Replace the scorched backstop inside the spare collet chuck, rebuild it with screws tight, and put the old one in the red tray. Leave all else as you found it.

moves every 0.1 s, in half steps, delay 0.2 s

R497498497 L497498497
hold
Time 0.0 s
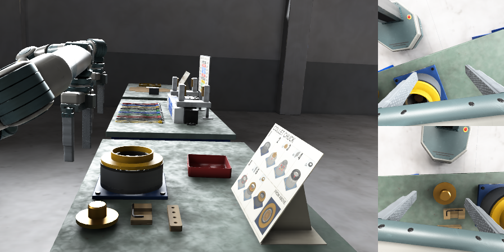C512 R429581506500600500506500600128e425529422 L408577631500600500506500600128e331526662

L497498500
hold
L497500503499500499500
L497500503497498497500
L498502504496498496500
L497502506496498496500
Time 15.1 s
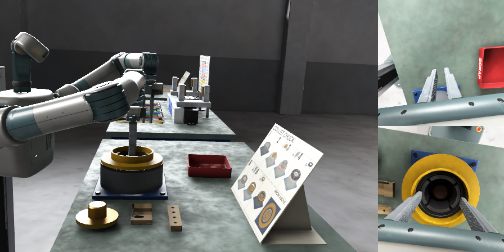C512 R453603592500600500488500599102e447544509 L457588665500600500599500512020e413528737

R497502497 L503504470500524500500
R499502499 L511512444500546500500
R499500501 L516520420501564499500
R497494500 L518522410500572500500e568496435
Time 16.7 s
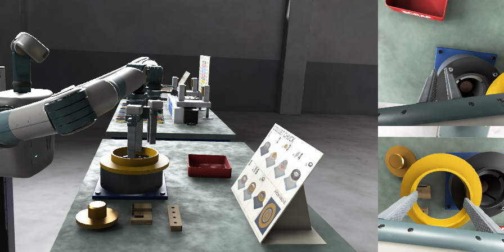C512 R462596552500600501503499600123e430546475 L468600618500600501533501406020e445532700

R530522341497518500500
R530526341499518499500
R530530341499518499500e436538442
R532530340499518499500e437530449
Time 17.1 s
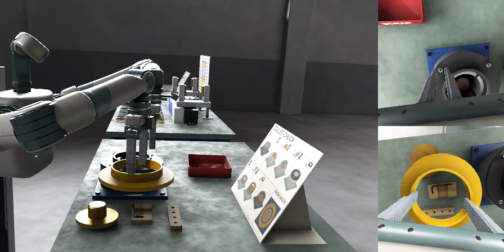C512 R467599524499600500514500599123e417553459 L469602612500600500516500401020e448534694

R532530340500518500500e446526460
R532530343499518499500e457526469
R530538350497518500500e467526476
R527550367497516500500
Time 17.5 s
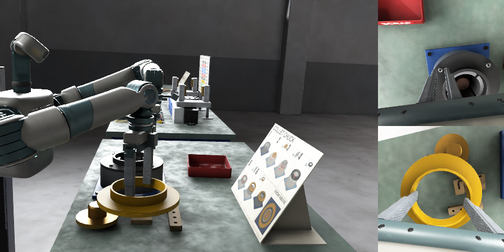C512 R473605496500600501524499597123e405559449 L469602612500600500516500401020e448534694

R519572403
R512588445499506499500
R505586479
R502570496
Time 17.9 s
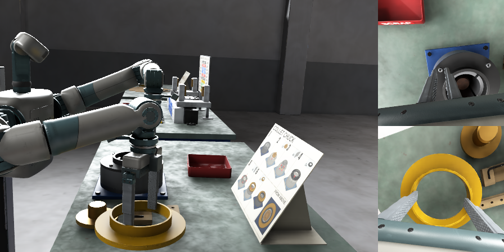C512 R478614472499600501532500595123e399564445 L469602612500600500516500401020e448534694

R499550501
R498532504
R499516501 L497498503500502500500
R500504503
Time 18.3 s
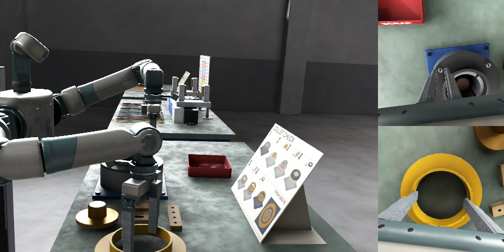C512 R478628469500600500533500594123e398570444 L469602612500600500516500401020e448534694

L499498501
hold
hold
hold
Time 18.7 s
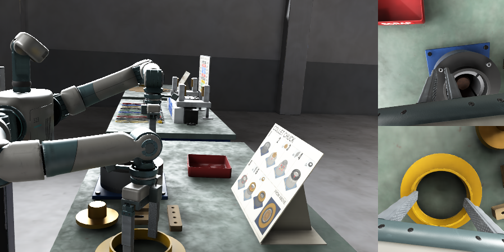C512 R478630469499600499534501594123e398571444 L469602612500600500515500401020e448534694

hold
hold
L500500506
hold
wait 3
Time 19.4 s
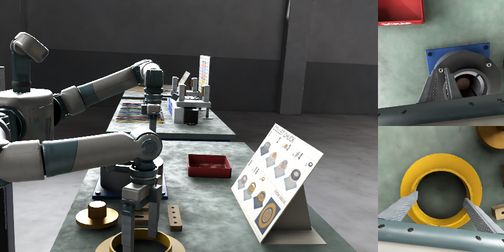C512 R478630469499600499534501594123e398571444 L469602612500600500515500401020e448534694

R499500501501500499490
R499498501501500499490
R499496501501500499490
R497488503500500500490
R497462503
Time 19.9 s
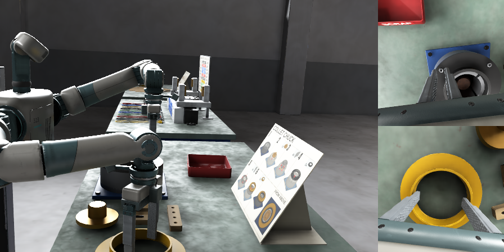C512 R478630469499600500534500594113e398571444 L469603612500600500515500401020e448534695

R497436506500502500500
R494418517500510500500e511464509
R486418535500524500460
R475436561500542500460
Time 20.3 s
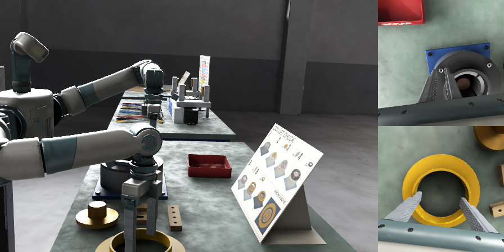C512 R478626469499600500534500594103e398569444 L469602612500600500515500401020e448534695

R467456579500560500460
R461472593500570500460
R459478597500574500472
R458480602501574501500
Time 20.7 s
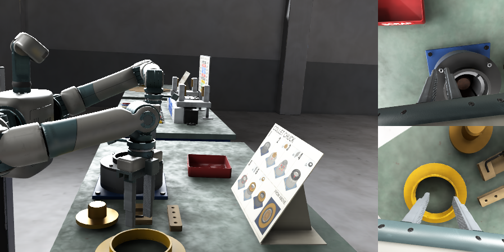C512 R475614478500600500553500585048e399564445 L469602612500600500515500401020e448534695

R458480602501574501500
R458482602501574501500
R458482602501576501500e530478521
R458482602501576501500e533474524
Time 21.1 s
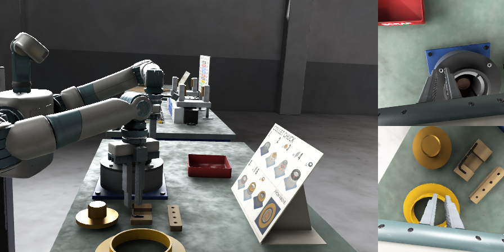C512 R469611494500600500584500554020e401562446 L469602612500600500515500401020e448534695

R458480602501576499500e533468527
R459480603501574499500e537468531
R458482602501574501500e541466536
R459482600501576501500
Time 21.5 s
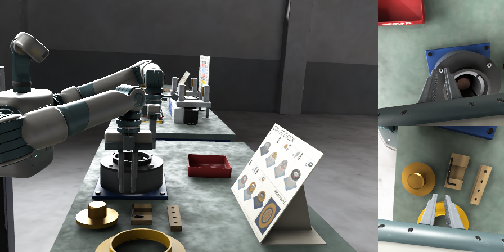C512 R462608511500600500599500513020e406557450 L469602612500600500515500401020e448534695

R459482600501576501500
R459480600501576499500
R458482602503574500500
R458482602503574500500e543450558
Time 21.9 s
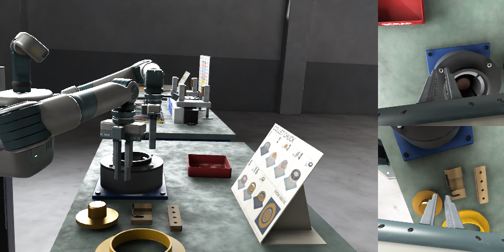C512 R455605528500600500595500469020e413551456 L469602612500600500515500401020e448534695

R458486602501576501500
R458488599500576500500
R458492599500576500500
R458494599501576501500
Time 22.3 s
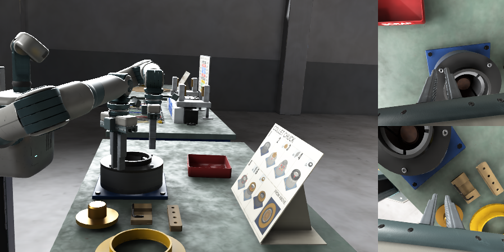C512 R448603546500600500572500431020e420543466 L469603612500600500515500401020e448534695

R459498597503574500500
R462502589503566500500e531452578
R469504575500556500500
R478504547500536500500
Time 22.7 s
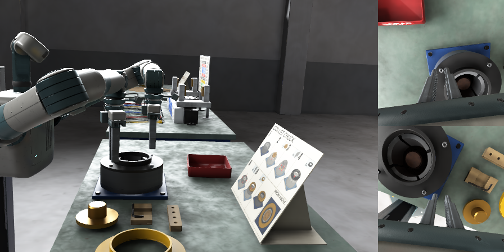C512 R442602562500600500535500406020e428533479 L469602612500600500515500401020e448534695

hold
R495500507503506500500
hold
R497498500
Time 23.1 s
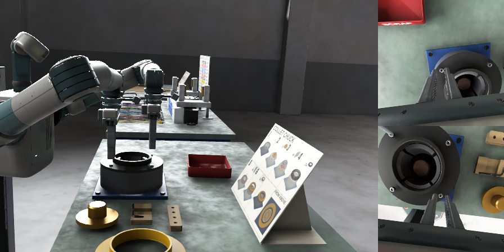C512 R438602572500600499511499401020e431527489 L469602613500600500515500401020e448534695

R497498500500500500500
R497504500500520500500 L497504503500520500500
R497514500500558500500 L497514500500556500500
R499522499500592500500 L497522500500590500500e514538503
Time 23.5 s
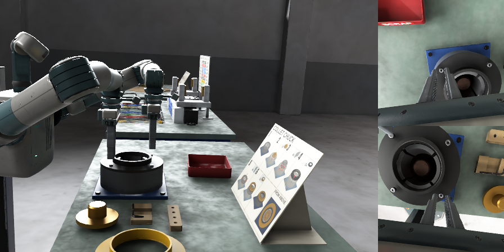C512 R438603572500600501510501400020e431528488 L469602612500600500515500401020e448534695

R500524500500610500500 L496526498499610501500e515544502
R500522500499614499500e488468514 L497524500500616500500e514544503
R497520500499616499500e487466515 L496522501500618500500e515544502
R497516500500616500500e485464516 L496518501500618500500e514540501
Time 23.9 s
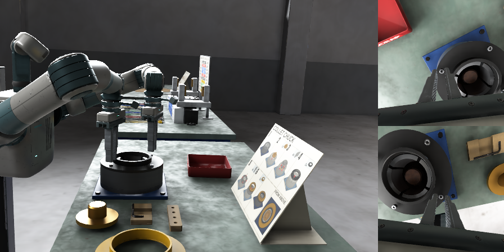C512 R438606572500600500467500406020e429525489 L469606612500600500473500404020e450539695

R497512500500618500500 L497514500500616500500e513538499
R499508499500596500500 L497508500500596500500e510530499
R499504499500560500500 L497504500500558500500
R499500499500526500480 L497500500500526500480
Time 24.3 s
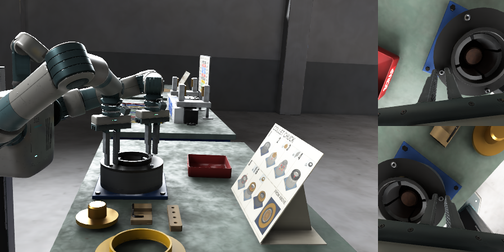C512 R438609572500600500414500449020e427519492 L469609612500600500417500444020e452546696

hold
R499498501
L500498500
R499498501500474500500 L500498500500474500500
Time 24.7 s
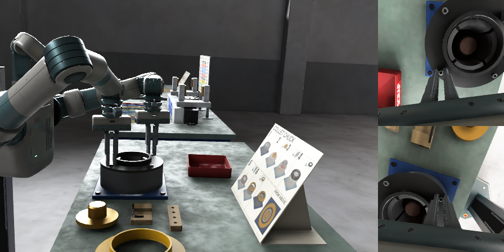C512 R438610572500600500404500473012e425516493 L468610612500600500405500468012e453548696

R499498501500428500500 L500498500500428500500
R499498501500386500500 L500498500499386499500e492474500
R499498501500366500500 L500498500500362497500
R500498500500360500500 L501498501500356497500
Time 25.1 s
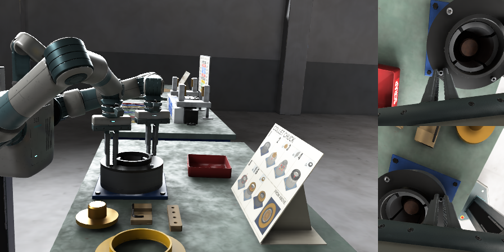C512 R438610572500600499409500459012e426518492 L468610612499600500411499455012e453547695

R500498500501356501500e523552484 L501498501501354499500e490466495
R500498500501356501500 L501498501501354499500
R500498500500356500500 L503498503501352499500e488460492
R500498500501356499500 L503498503501352499500
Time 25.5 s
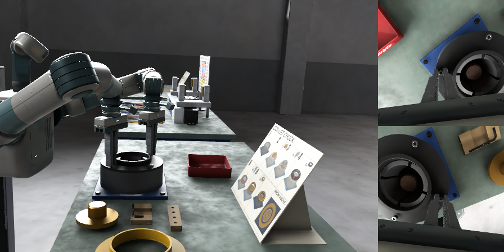C512 R438610572500600499467500406011e431527490 L468610612500600500471500404012e451542696

R499498501501354499500 L503498503501350499500e486458491
R499498501500352500500 L503498503501348499500
R499498501500350500500e519548497 L501498504501346499500e484454488
R499498501500348500500 L501498504501346499500
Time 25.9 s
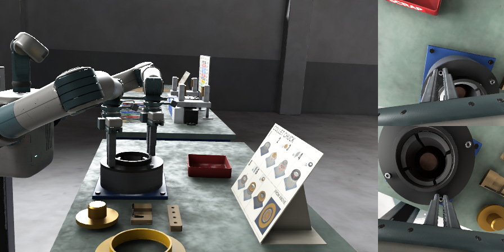C512 R438610572500600500550500413011e434535488 L468610612500600499554500416012e449536695

R499498501500348500500 L501498504503346500500e481452485
R499498501500350500500 L500498506503346500500
R499498501500352500500e514544501 L500498506503348500500e480450481
R499498501500354500500 L500498506503352500500
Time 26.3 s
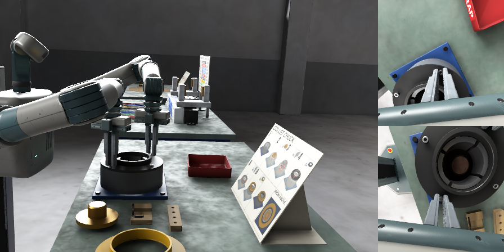C512 R438610572500600500599500485011e438543488 L468610612500600499599500489012e446528693

R499498501500354500500 L500498506503354500500e477450475
R499498501500356500500 L498498504501354501500
R499498501500356500500e514542506 L498498504501352501500e473448471
R499498501500356500500 L498498504501352499500
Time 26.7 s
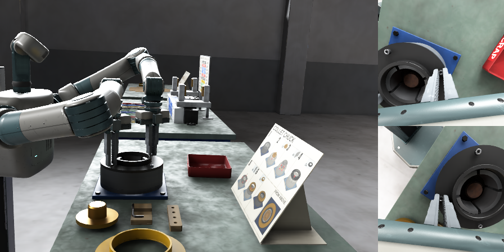C512 R438610572500600500575500566011e440550488 L469610612500600500572500569012e442520690

R499498501500356500500 L498498504501352499500e470446462
R499498501500356500500 L497498503503354500500
R499498501500356500500e512540510 L497498503501354501500e468446453
R499498501500356500500 L497498503501356501500
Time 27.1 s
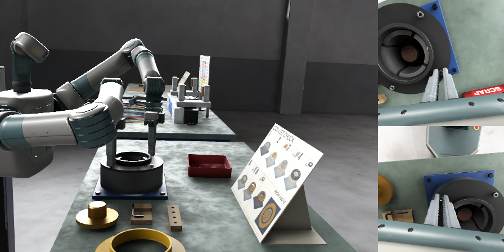C512 R438609572500600500499500600011e443557489 L469610612500600499494500600012e437511685

R499498501500386500500 L497498503501386499500
R499498501500432500500 L499498501501432499500
hold
L499498501
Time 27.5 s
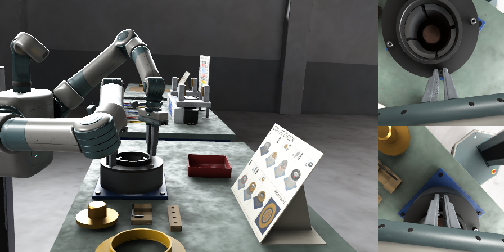C512 R438609572499600500427500568011e445564491 L469610612499600499423500564012e432502678

hold
hold
R499498501500546500510 L497498500500548500510e538552544
R499498501500594500500 L497498500500594500508e555580563
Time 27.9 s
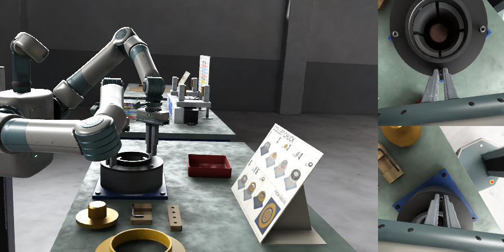C512 R438609572499600500419500559011e445565492 L469610612500600500416500554012e431501677

R499498501500628500500 L500498503500628500500
R499500501500640500500e485460484 L501498504500638500500
R496498498500642500500 L499498501500642500500e534560531
R496498498500642500500 L497498500500642500500
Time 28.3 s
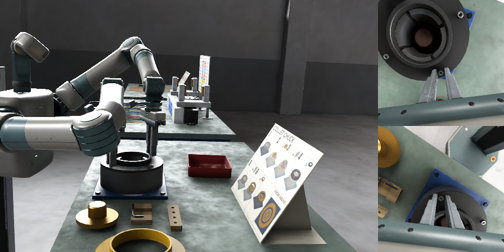C512 R438609572499600500459500591021e444562491 L469610612500600500454500589020e437510685

R497498500500642500500 L497498500500642500500e527552521
R499498501500642500500 L499500501500642500500
R500498500500644500500 L499500501500642500500e523548517
R497498500500644500500 L500500500500642500500
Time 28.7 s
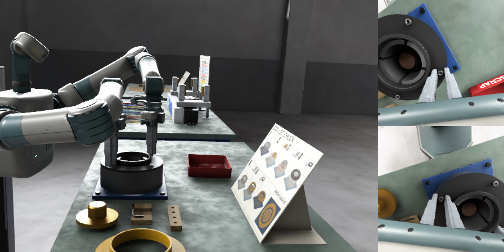C512 R438610572500600500541500591021e442554489 L469610612500600500536500593020e442520690

R497498500500642500500e483458494 L497498500500642500500e521544511
R497498500500642500500 L497498500500642500500
R500498500501642499500 L497498500500642500500e518542508
R500498500501642499500 L499500501500642500500
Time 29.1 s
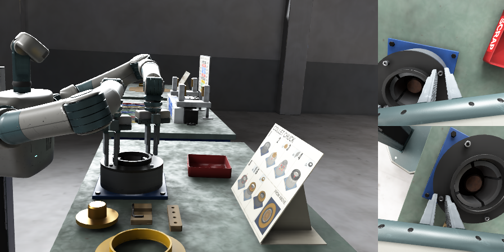C512 R438610572499600500596501530021e439548488 L469610612500600500594500535020e446528693

R497498500500642500500e483458499 L500498500500642500500e517540506
R497498500500642500500 L499500501500644500500
R497498500500644500500 L497498500500644500500e514536503
R497498500499644499500 L497498500499642499500
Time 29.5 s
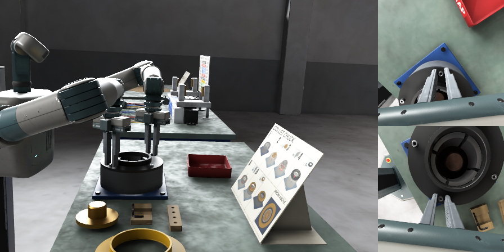C512 R438610572500600500586500448021e436540487 L469610612500600500588500453020e449535695

R497498500499642499500e481456506 L499498499500642500500e513534502
R499498501500642500500 L499498499500642500500
R499498501500642500500 L500500500500642500500e511534500
R499498499500644500500e477452508 L497500500500642500500
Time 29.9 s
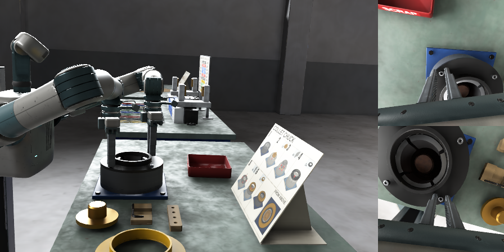C512 R438610572500600500518500402021e433532488 L469610612500600500523500403020e451541696

R499498499500642500500 L497498500500642500500
R497496500500634500500 L497498500500636500500
R497498500500596500500 L497498500500596500500
R499498501499544499479 L499500501500544500480
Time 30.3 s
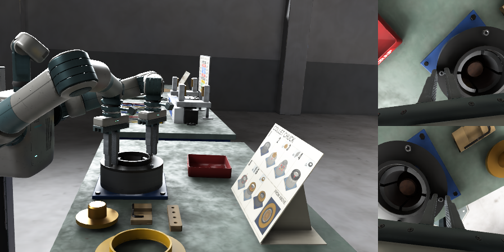C512 R438610572500600500438500421021e429524490 L469610612500600500443500418020e453546695

R499498501499470499500 L499498501500470500500e497492500
R497498500500410500500 L499498501500410500500
R497498500500372500500e523546487 L501498501501372499500e492468500
R497498500500358500500 L501498501501358499500
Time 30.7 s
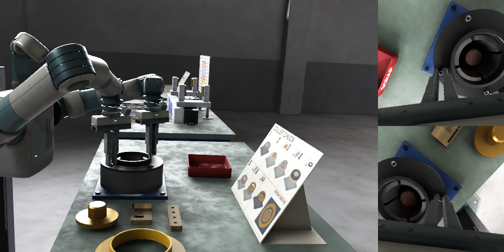C512 R438609572500600500425500434011e428521491 L468610612500600500429499430011e453549695

R497498500500356500500 L501498501501354499500e490464498
R497498500500356500500 L501498504501354499500
R497498500500356500500e522550491 L501498504501352499500e486464497
R497498500499356501500 L501498504501352499500
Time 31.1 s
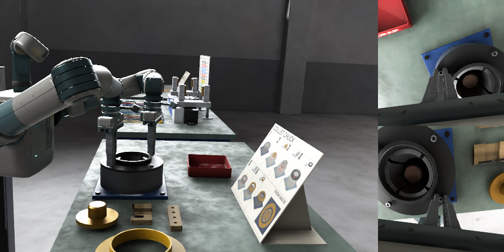C512 R438609572501600500497500400011e431528489 L468609612499600500502500400011e452544695

R497498500499356501500 L501498504501352499500e488462492
R497498500499356501500 L501498504501354499500
R497498500499354501500e517548495 L501498504503352500500e488458490
R499498499500352500500 L501498504503350500500
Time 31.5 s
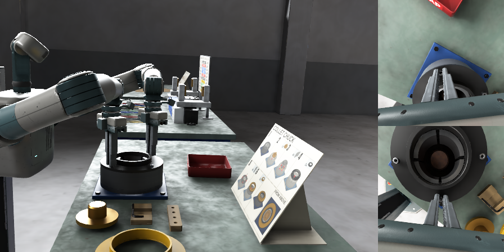C512 R438609572501600500573500432011e435536488 L468609612500600499577500436011e450538695

R499498499500352500500 L500498506503348500500e484456485
R499498499499352501500 L500498506503350500500
R499498499499354501500e515544502 L500498506503352500500e482456484
R499498499499356501500 L500498506503352500500
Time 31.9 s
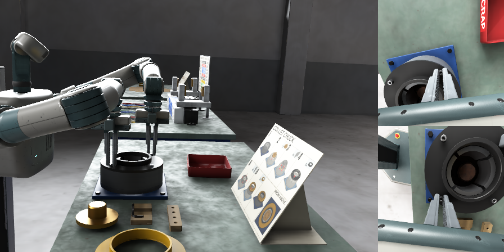C512 R438609572500600501599500513011e438544488 L469609612500600499599500517011e447531694

R499498499500356500500 L498498504503352500500e481452479
R499498499500356500500 L498498504503352500500
R499498499500356500500e514542506 L498498504501354501500e478450476
R500498500500356500500 L498498504501354501500
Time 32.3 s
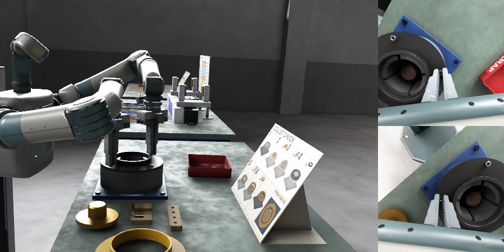C512 R437609572500600500555500583011e441552488 L469609612500600500551500586011e444524692

R500498500499356499500 L498498504500354500500e473448471
R500498500499356499500 L498498504501352499500
R500498500500356500500e512540510 L498498504503352500500e470446462
R500498500500356500500 L497498503503354500500
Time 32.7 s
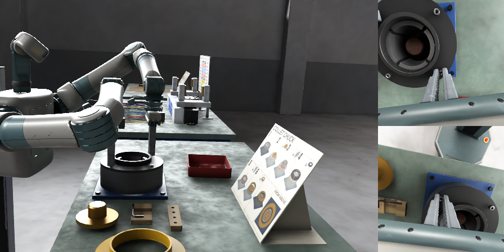C512 R437609572499600500473500596011e443559490 L469609612499600499469501595011e440515688

R500498500501362499500 L499498501503360500500e468448453
R500498500501400499500 L499498501501396499500
R499498501501444499500
hold
